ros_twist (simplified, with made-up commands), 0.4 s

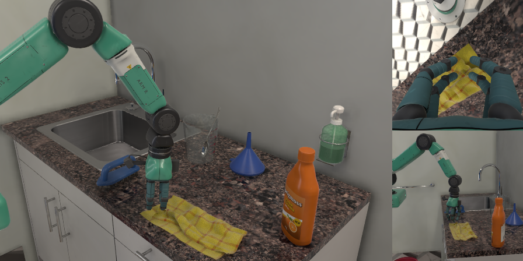R 507 -147 51, -10 3 -99, 56 82 -3, 23, tips 18 -7 147, 18 31 147, -18 31 147, -18 -8 147. Camera 8 -855 636, 62 68 -39, 74 -67 1

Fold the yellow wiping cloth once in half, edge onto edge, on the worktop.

twist: {linear: {x: -0.005, y: 0.018, z: -0.015}, angular: {x: 0.08, y: 0.04, z: 0.57}}
gripper: {position: 0.023}
thumb: {thumb_x: 0.000, thumb_y: 0.000, thumb_z: 0.000}
index: {index_x: 0.000, index_y: 0.000, index_z: 0.000}
middle: {middle_x: 0.000, middle_y: 0.000, middle_z: 0.000}
ring: {ring_x: 0.000, ring_y: 0.000, ring_z: 0.000}
